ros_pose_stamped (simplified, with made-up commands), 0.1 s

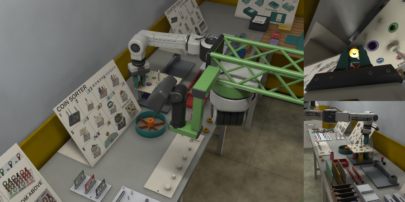R 831 -242 126, 0 0 -100, -63 -78 0, 26. Base. Camera 148 942 1098, 36 -70 -62, -89 -45 -1
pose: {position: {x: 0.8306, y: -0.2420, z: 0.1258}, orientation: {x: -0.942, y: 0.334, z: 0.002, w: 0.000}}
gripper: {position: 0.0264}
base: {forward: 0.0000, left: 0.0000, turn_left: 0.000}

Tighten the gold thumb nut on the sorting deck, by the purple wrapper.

pose: {position: {x: 0.8308, y: -0.2418, z: 0.1266}, orientation: {x: -0.829, y: 0.560, z: -0.001, w: -0.002}}
gripper: {position: 0.0184}
